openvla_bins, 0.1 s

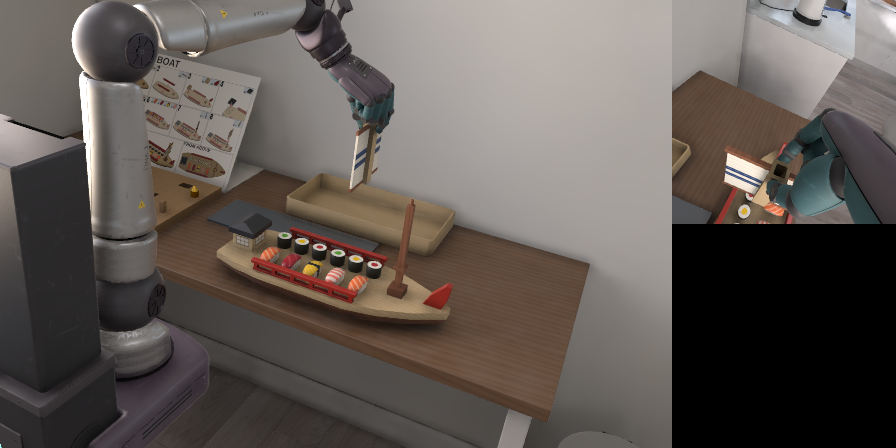R 62 -175 1164, 4 72 69, 90 27 -34, 8, tips 15 31 124, 15 61 125, 7 45 63, -10 42 56, -22 42 51. Base. Camera 721, 10 -88 -46

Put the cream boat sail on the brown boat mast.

141 132 117 128 128 128 0 128 128 128 128 128 128 128 128 128 128 128 128 128 128 128 128 128 128
